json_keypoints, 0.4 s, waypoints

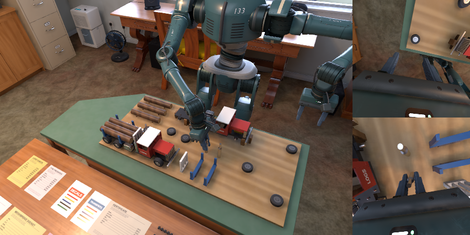R 521 101 53, -1 26 -96, 100 1 -1, 17. L 330 441 188, 0 0 -100, 0 -100 0, 63. Base. Camera 1116 342 845, -61 -39 -69, -49 87 -6
{"right": {"points": [522.6, 68.9, 168.8, 503.2, 100.4, 53.2, 539.8, 100.6, 52.9]}, "left": {"points": [329.7, 441.2, 308.1, 329.9, 399.4, 188.2, 329.5, 482.7, 188.0]}, "base": [0.0, 0.0, 0.000]}

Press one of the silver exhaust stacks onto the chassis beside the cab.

{"right": {"points": [522.3, 69.4, 173.6, 508.2, 100.6, 57.8, 534.9, 100.7, 57.7]}, "left": {"points": [329.5, 441.4, 308.2, 329.8, 399.5, 188.3, 329.3, 482.8, 188.1]}}
